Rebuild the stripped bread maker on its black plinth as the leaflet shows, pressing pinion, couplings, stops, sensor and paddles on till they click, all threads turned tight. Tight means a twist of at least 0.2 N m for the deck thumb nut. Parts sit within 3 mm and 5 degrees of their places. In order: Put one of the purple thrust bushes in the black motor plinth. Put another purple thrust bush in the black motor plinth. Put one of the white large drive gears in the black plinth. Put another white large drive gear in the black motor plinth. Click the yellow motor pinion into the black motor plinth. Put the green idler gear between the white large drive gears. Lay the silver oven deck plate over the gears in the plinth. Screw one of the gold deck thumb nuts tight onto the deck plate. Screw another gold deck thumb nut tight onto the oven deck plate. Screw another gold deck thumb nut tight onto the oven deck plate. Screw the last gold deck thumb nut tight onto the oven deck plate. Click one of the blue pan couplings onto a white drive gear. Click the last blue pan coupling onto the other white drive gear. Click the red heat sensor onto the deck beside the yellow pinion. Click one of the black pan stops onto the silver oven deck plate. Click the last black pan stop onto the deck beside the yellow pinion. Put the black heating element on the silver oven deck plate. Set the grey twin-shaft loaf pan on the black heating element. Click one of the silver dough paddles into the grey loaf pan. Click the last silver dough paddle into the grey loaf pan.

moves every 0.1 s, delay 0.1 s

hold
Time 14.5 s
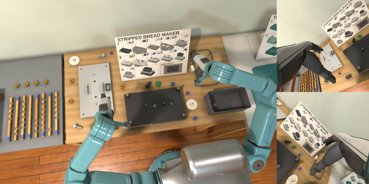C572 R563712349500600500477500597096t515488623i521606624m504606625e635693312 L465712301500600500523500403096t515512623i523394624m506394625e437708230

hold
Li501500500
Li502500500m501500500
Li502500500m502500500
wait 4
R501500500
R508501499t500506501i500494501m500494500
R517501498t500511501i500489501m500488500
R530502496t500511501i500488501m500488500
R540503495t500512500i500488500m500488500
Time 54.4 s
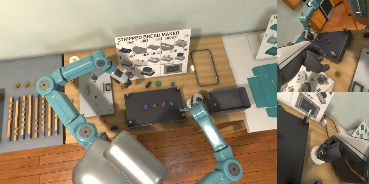C572 R578784330500600500537500593009t515534624i525557626m507559625e598736239 L474759351500600500407500538028t515474624i524431625m506432625e390724333

R478458498
R465463497
R455470496
R450475495e486484521
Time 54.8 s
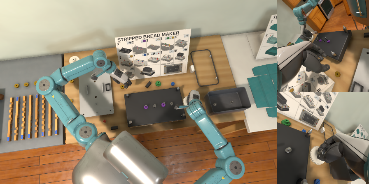C572 R565768329500600500537500593009t515534624i525557626m507559625e595730244 L474759351500600500407500538028t515474624i524431625m506432625e390724333

R449477495e483483523
R449477495t502512497i498493498
R451481495t502513496m499494497
R453488495t503514495i498492497
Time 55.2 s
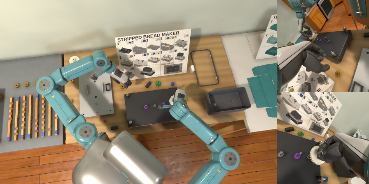C572 R543759327500600500537500593009t515535624i525557626m507559625e587723254 L474759351500600500407500538028t515474624i524431625m506432625e390724333

R464499496t503514496i498491497
R481510498t502512496i498492497
R495514500t502511497i498493498m500495498
R500508500t502510497m500496498
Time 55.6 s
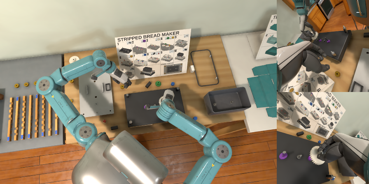C572 R534761326500600500537500593008t515535624i525557626m506559625e582724259 L474759351500600500407500538028t515474624i524431625m506432625e390724333

R500502500
hold
hold
R500500500500501500500
R500500500
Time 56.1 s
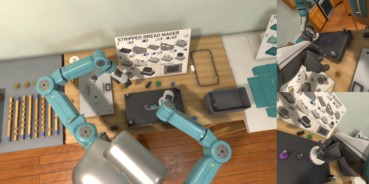C572 R534762326500600500537500593008t515535624i525557626m506559625e582725259 L474759351500600500407500538028t515474624i524431625m506432625e390724333

hold
hold
R500501500502501502500
R500502499504505506500
R500503498505506506500
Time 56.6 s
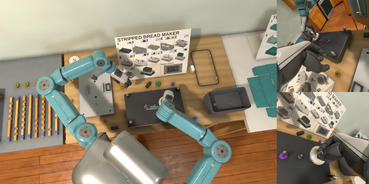C572 R533762326498600502539499592008t515535624i525557626m506559625e583726258 L474759351500600500407500538028t515474624i524431625m506432625e390724333

R500504499
R500506500501501501500
R500506500
R500506500
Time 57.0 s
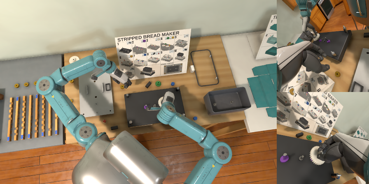C572 R533764326494600506544497590008t515535624i525557626m506559625e584729257 L474759351500600500407500538028t515474624i524431625m506432625e390724333

R500505500
R500505500e501499499
R500505500
R500505500
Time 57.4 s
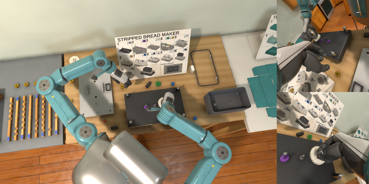C572 R533766325494600506544498590008t515535624i525557626m506559625e584729257 L474759351500600500407500538028t515474624i524431625m506432625e390724333

R500506500
R500506500
R500505500
R500505500
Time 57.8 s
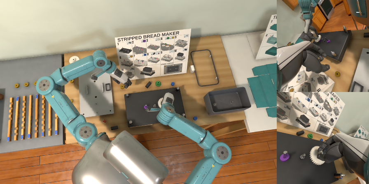C572 R533769326494600506544498590008t515535624i525557626m506559625e584730257 L474759351500600500407500538028t515474624i524431625m506432625e390724333

R500505500
R500505500
R500505500
R500506500t501510497m500497499
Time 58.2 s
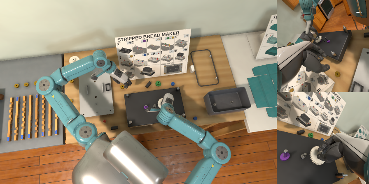C572 R533771326494600506544498590008t515534624i525557626m506559625e584732257 L474759351500600500407500538028t515474624i524431625m506432625e390724333

R500506500
R500505500
R500505500
R500504500
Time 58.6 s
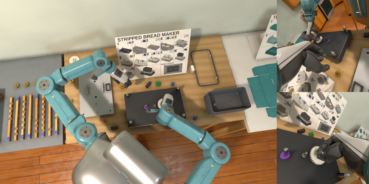C572 R533773325494600506544498590009t515535624i525557626m506559625e584733256 L474759351500600500407500538028t515474624i524431625m506432625e390724333

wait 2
Rt501505499i499496499m500498500
Rt500499500i500499500m500499500
Ri500501500m500501500
Rt500499500i500502500m500502500
R500501500t500498500i500503500m500503500
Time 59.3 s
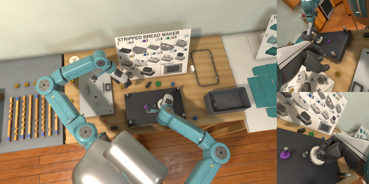C572 R533774325494600506544498590012t515533625i525558626m506560625e584733256 L474759351500600500407500538028t515474624i524431625m506432625e390724333

Rt500497500i500503500m500503500
Rt500493500i499510499m500508500
Rt500495500i499508499m500506500
Rm500503500
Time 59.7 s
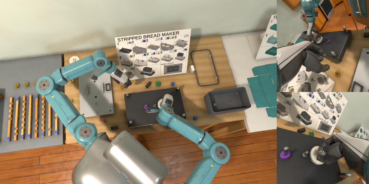C572 R533774325494600506544498590025t515527625i524566626m506567625e584734256 L474759351500600500407500538028t515474624i524431625m506432625e390724333

Ri500501500
hold
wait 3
R500492500 L493502505500498500500t500501500i500499500m500499500
R501482499499500499500 L484503510500494500500
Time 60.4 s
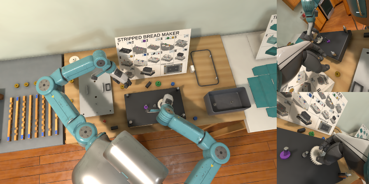C572 R533773325494600506544498590026t515526625i524567626m506567625e584733256 L473760351500600500407500537028t515474624i524431625m506432625e389724332

R507471494 L472505518500490500500
R517466488499500499500e513479490 L462507524500486500500
R530474480499500499500e523484478 L456509528500484500500
R539487472e529493467 L454509529500483500500
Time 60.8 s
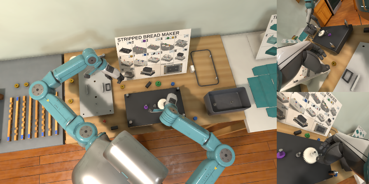C572 R540761321495600505544498590026t515526625i524567626m506567625e590726252 L458762361500600500402500519029t515475624i524431625m506431625e381721324

R544497468498500499500e532499459 L454509529500483500500
R545499468e530501455 L453509530500483501500
R545500469498500499500e526501453 L453509530500483501500
R545499469e523501450 L453509530501482501500e493500489
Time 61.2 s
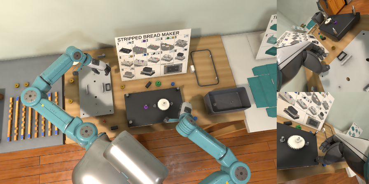C572 R559760307496600503543499590026t515526625i524567626m506567625e602726233 L439766374500600499400500494029t515475624i524431625m506431625e376719316

R544499468499500499500e519500448 L453509530501482501500
R544500468499500498500 L453509530500483500500
R545499468 L453509530500483500500
R545499468498500499500 L453510530500483501500
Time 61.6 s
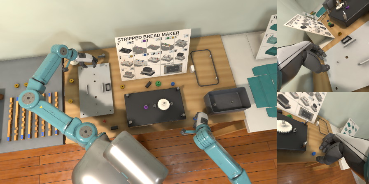C572 R578760293498600502543499590026t515526625i524567626m506567625e609727210 L419770386501600499405500469029t515475624i524431625m506431625e374719315

R543499469 L454509530501483501500
R539499473499500499500 L454509530501483501500
R530500479499500499500 L455509529500483501500
R520500486 L460509527500485500500
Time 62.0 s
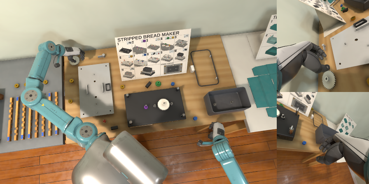C572 R593759281499600501543500590026t515526625i524567626m506567625e609726192 L399774399500600499416500446029t515475624i524431625m506431625e377721319

R510500493499501499500 L472511519500489501500
L484512511501494501500
L494508505
hold
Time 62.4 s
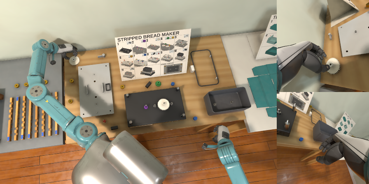C572 R596759279500600500544500590026t515526625i524567626m506567625e608726189 L391778405500600500422500438029t515475624i524431625m506431625e380722323

hold
hold
hold
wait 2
L500507500
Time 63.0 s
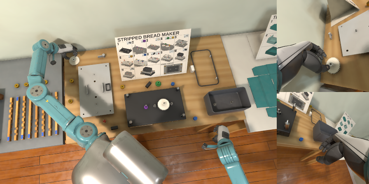C572 R596759279500600500544500590026t515526625i524567626m506567625e608726189 L391778405500600500422500438029t515475624i524431625m506431625e380722323

L500516500
L500522500
L500523501
L500519500
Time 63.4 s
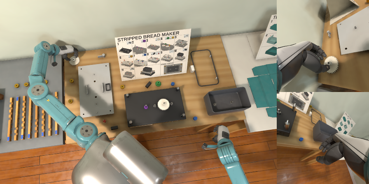C572 R596759280500600500544500590026t515526625i524567626m506567625e608726189 L391785405500600500422500438029t515475624i524431625m506431625e381724324

L500512500
L500505500
hold
hold
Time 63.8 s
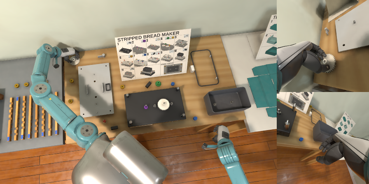C572 R596759280500600500544500590026t515526625i524567626m506567625e608726189 L391789405500600500422500438029t515475624i524431625m506431625e382724325

Lt500497500i500502500m500503500
Lt500495500i500504500m500505500
Lm500505500
Lt500496500i500504500m500505500
Lt500496500i500504500m500505500
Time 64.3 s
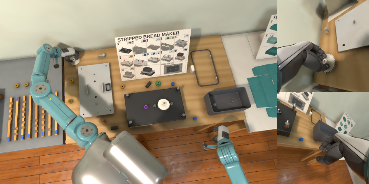C572 R596759280500600500544500590026t515526625i524567626m506567625e608726189 L391789405500600500422500438020t515470624i524435625m506436625e382724325

Li500504500m500505500
Lt500496500i500504500m500505500
Lt500496500i500504500m500505500
Lt500501500i500504500m500500499
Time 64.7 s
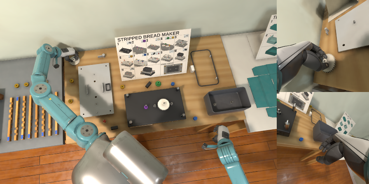C572 R596759280500600500544500590026t515526625i524567626m506567625e608726189 L391789405500600500422500438012t515467625i524440625m506441626e381724325

Li500504500m500500499
Li500505500
Lt501494499i499500500m500503500
Lt501489497i499501499m500505498
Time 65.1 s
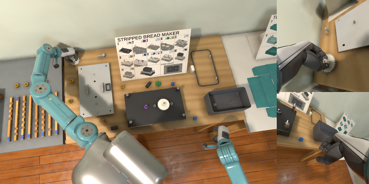C572 R596759279500600500544500590026t515526625i524567626m506567625e608726189 L391789405500600500422500438011t515469625i524443626m506441625e381724325

Li499500499m500504499
R501499500 L500499500i499503499m500505498
R501493500 L501493500t500491498
R500485500 L503485498t500492498i499504499
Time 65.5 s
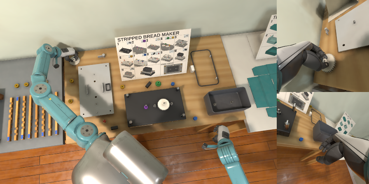C572 R596758280500600500544500590026t515526625i524567626m506567625e608726189 L391788405500600500422500438009t515466624i524441625m506442626e381724324

R499475500 L511479492500502500500
R500469500e501486505 L522477484500506500500
R500472500 L532481477500509499500
R500480500 L538486473499510499500t500490497i499505498m499506497e488495481
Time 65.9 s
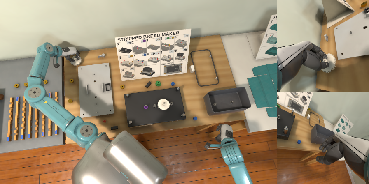C572 R596747280500600500544500590026t515526625i524567626m506567625e609721192 L399779399500600500417500444009t515466624i524441625m507442626e376720318

R500489500 L541489471499510500500t500489497m499507497
L542490471500510500500t500488496i499506498
L542490470500511499500i499505498
L542490471499511499500
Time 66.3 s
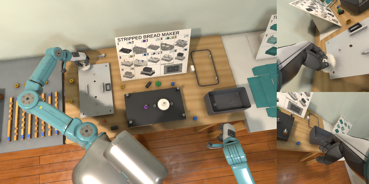C572 R596744279500600500544500590026t515526625i524567626m506567625e609720192 L417775386500600500410500457008t515465624i524442625m506442625e373718311

L541490471499511499500
L541490471499511499500
L541489471500511500500
L542489471499511500500
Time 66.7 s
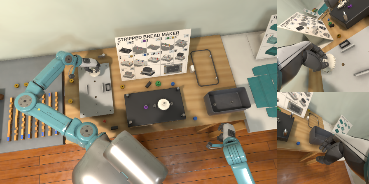C572 R596744280500600500544500590026t515526625i524567626m506567625e609720192 L434771374500600500404500472008t515465624i524442625m506442625e372717310

L541490471499511499500
L541490471499510499500
L539490472500510500500
L535491475500509500500
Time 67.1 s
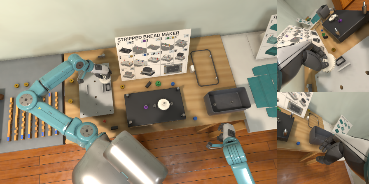C572 R596744280500600500544500590026t515526625i524567626m506567625e609720192 L451766361499600500401499486008t515465624i524442625m506442625e374717314

L527493481500507499500
L518496488499505499500
L509498494
hold
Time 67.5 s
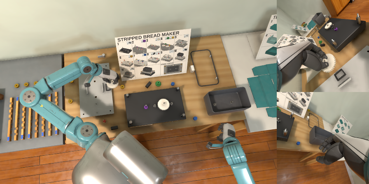C572 R596744280500600500544500590026t515526625i524567626m506567625e609720192 L459764355500600499400500494008t515465624i524442625m506442625e376718317

hold
L500500500t499489497m500507497
hold
B500498502
B501495508
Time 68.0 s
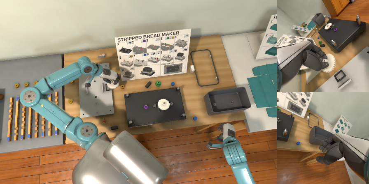C572 R596744280500600500544500590026t515526625i524567626m506567625e609720193 L459764355500600499400500494009t515466624i524442625m506442625e376718317

B503491516
Lt499493497i500503499m500505497 B505486525
B506480533
Lt499492498 B508475540
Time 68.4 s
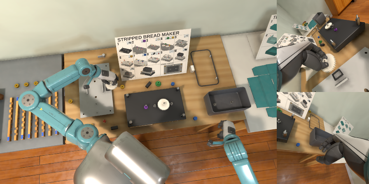C572 R597744285500600500538500592026t515526625i524567626m506567625e616720200 L456764353500600499401500488009t514466624i524442625m506442625e375718308

Lm500505498 B509472547
B511468555
B512465561
B513461566
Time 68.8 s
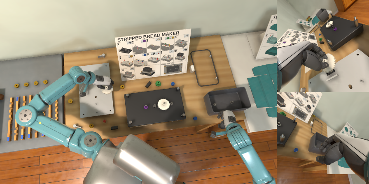C572 R598744299500600500524500597026t515526625i524567626m506567625e631720220 L449764344500600499404500473009t514466624i524442625m506442625e376718286

B514459570
B515457574
B516455578
B517453580
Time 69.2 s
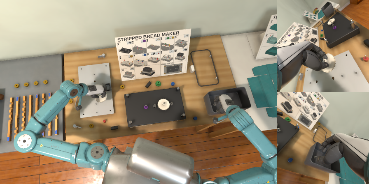C572 R597744319500600500502500600026t515526625i524567626m506567625e646720250 L441764331501600499412500453009t514466624i524442625m506442625e382718257

Lt501492498 B518453581
B517453581
B517453581
B517453580
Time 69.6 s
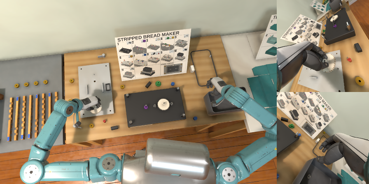C572 R589744341500600500477500597026t515526625i524567626m506567625e655720286 L435764314501600500426500432009t514466625i524442625m506442625e397718228

B516455578
B515457574
B514459570
B514462566
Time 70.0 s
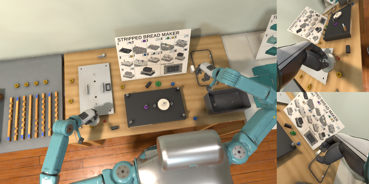C572 R578744360500600500455500589026t515526625i524567626m506567625e654720321 L434764297501600500444500417009t515466625i524442625m506442625e417718206

B512465561
B511468554
B509472547
B507476540
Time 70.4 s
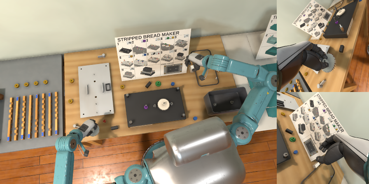C572 R566744372500600500440500580026t515526625i524567626m506567625e648720346 L436764285501600500460500408009t515466625i524442625m506442625e434718192

B506481533
B505486525
B503491516
B501496507
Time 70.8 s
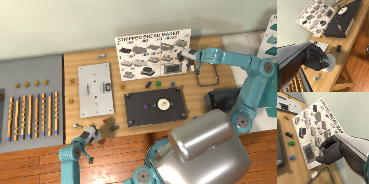C572 R559744377500600500433500574026t515526625i524567626m506567625e644720357 L438764278501600500469500405009t515466625i524442625m506442625e443718187

hold
hold
hold
hold
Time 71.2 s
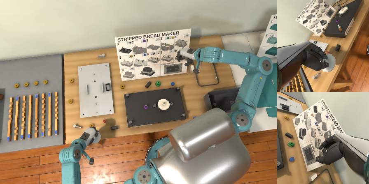C572 R558744377500600500432500574026t515526625i524567626m506567625e644720357 L438764278501600500469500405009t515466625i524442625m506442625e443718186

L507499505500502500500
L516498510500504500500
L527496518500507500500
L537494524500509500500
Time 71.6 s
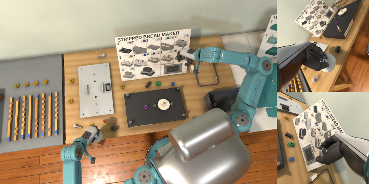C572 R558744377500600500432500574026t515526625i524567626m506567625e644720357 L442764281501600500466500406009t515466625i524442625m506442625e440720190

L543494528500511500500
L545494530500511500500
L546493530501512500500
L546493530501512500500
